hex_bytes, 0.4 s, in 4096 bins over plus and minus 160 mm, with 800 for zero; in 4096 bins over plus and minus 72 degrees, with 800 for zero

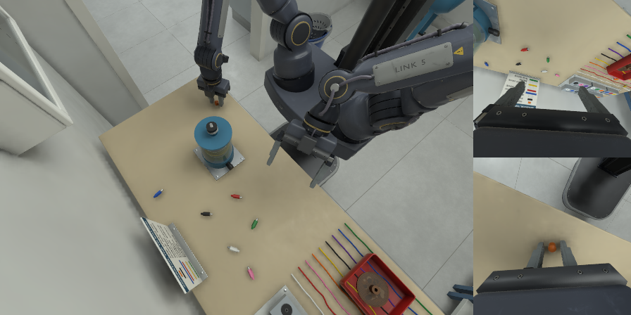R -101 732 561, 0 100 0, 92 0 -40, 32. L 126 540 192, -33 77 -55, 86 1 -51, 110. Base. Camera 746, -3 92 39, 100 3 0

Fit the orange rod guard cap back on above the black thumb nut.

8058038018057F5800FFF80080080080080080000E800800800
